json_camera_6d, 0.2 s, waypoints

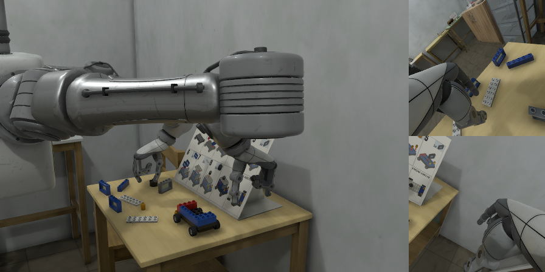R 112 140 939, -4 94 33, 88 -12 45, 56, tips 11 2 134, 16 100 136, 7 47 80, -11 43 71. L -194 145 1344, -2 97 24, 99 -2 15, 21, tips 14 -25 134, 17 -77 135, 7 -47 80, -11 -44 71. Base. Camera 566, 0 -97 -25
{"right": {"position": [0.112, 0.140, 0.939], "rotation": [-0.470, -0.306, 0.828, 0.882, -0.123, 0.455], "gripper": 0.056, "thumb": [0.011, 0.002, 0.134], "index": [0.016, 0.100, 0.136], "middle": [0.007, 0.047, 0.080], "ring": [-0.011, 0.043, 0.071]}, "left": {"position": [-0.194, 0.145, 1.344], "rotation": [-0.153, -0.240, 0.959, 0.988, -0.021, 0.153], "gripper": 0.021, "thumb": [0.014, -0.025, 0.134], "index": [0.017, -0.077, 0.135], "middle": [0.007, -0.047, 0.080], "ring": [-0.011, -0.044, 0.071]}, "base": [0.000, 0.000, 0.000]}

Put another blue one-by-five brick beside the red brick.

{"right": {"position": [0.112, 0.140, 0.939], "rotation": [-0.469, -0.305, 0.829, 0.882, -0.123, 0.454], "gripper": 0.055, "thumb": [0.011, 0.002, 0.134], "index": [0.016, 0.100, 0.136], "middle": [0.007, 0.047, 0.080], "ring": [-0.011, 0.044, 0.071]}, "left": {"position": [-0.235, 0.138, 1.392], "rotation": [-0.040, -0.253, 0.967, 0.999, 0.007, 0.043], "gripper": 0.021, "thumb": [0.014, -0.025, 0.134], "index": [0.016, -0.077, 0.135], "middle": [0.007, -0.047, 0.079], "ring": [-0.011, -0.044, 0.071]}, "base": [0.000, 0.000, 0.000]}
